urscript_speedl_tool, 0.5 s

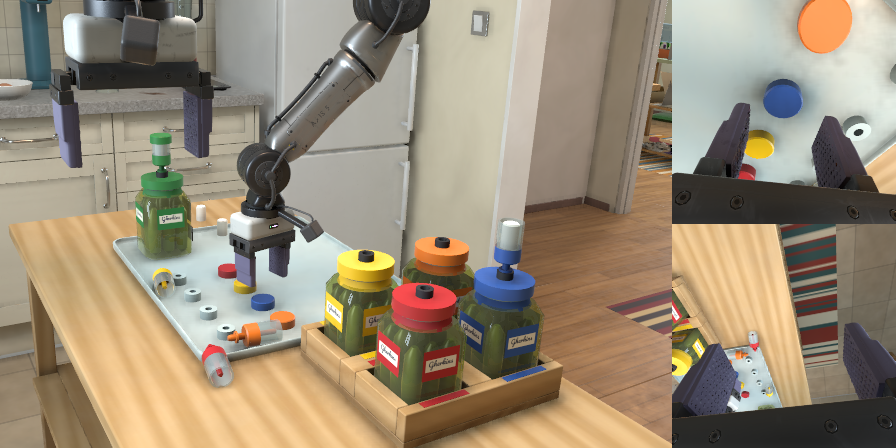R -163 139 607, 0 100 0, -87 0 -49, 94. L -102 462 1118, 0 100 0, -72 0 -69, 56. Base. Camera 1330, 1 32 95, 100 -4 0

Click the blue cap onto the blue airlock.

speedl(in_tool([0.000, 0.000, 0.000, 0.00, 0.00, 0.00]), a=5) # right
rq_move(0) # right
speedl(in_tool([-0.002, 0.000, 0.048, 0.00, 0.00, 0.00]), a=5) # left
rq_move(104) # left
set_base([0.000, 0.000, 0.000])
